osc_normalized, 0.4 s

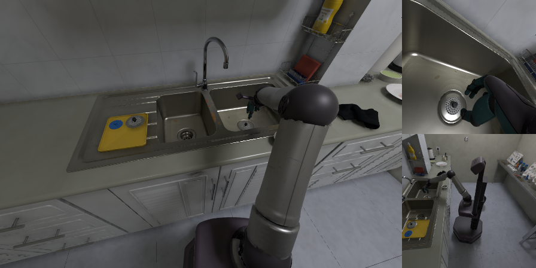R 693 -101 767, 0 0 -100, 99 -17 0, 32, tips 15 24 124, 24 70 125, 6 70 125, -10 40 66, -21 39 59. Base. Head 2 48. Camera 21 156 1335, 67 2 -75, 4 -100 0

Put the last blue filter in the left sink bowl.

[-0.149, 0.108, 0.545, -0.002, -0.004, -0.181, 0.33, 0.000, 0.000, 0.000, 0.000, 0.000, 0.000, 0.000, 0.000, 0.000, 0.000, 0.000, 0.000, 0.000, 0.000, 0.000, 0.000, 0.000, 0.000, 0.000, 0.000]
